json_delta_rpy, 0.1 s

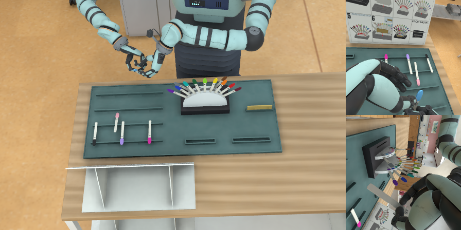R 473 -228 182, 74 19 -64, -13 98 15, 1, tips 14 28 91, 16 45 92, 6 37 56. L 491 -203 230, -10 -80 -59, -83 -26 49, 16, tips 13 -25 104, 20 -53 105, 5 -54 105. Base. Camera 1625 192 1605, -56 -14 -82, -17 98 -6

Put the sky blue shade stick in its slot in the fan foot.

{"right": {"grip": 0.00}, "left": {"position": {"x": -1.5, "y": -3.1, "z": -2.3}, "rotation": {"roll": 0.4, "pitch": -0.6, "yaw": 1.9}}}
